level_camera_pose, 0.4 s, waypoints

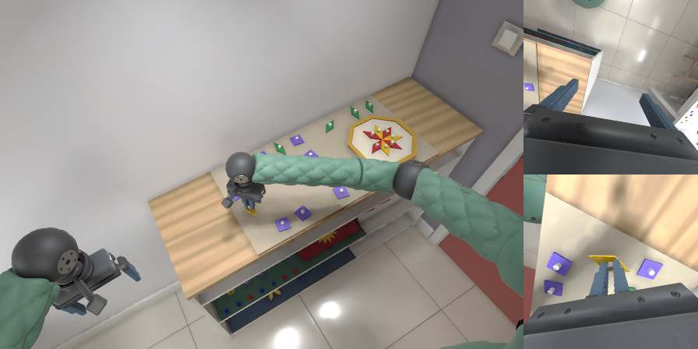R -114 925 531, 0 100 0, -93 0 37, 11. L -377 667 185, 0 100 0, -83 0 -55, 110. Base. Camera 990, -6 82 57, 100 8 0
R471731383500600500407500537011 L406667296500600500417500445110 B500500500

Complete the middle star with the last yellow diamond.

R505728403500600500400500505000
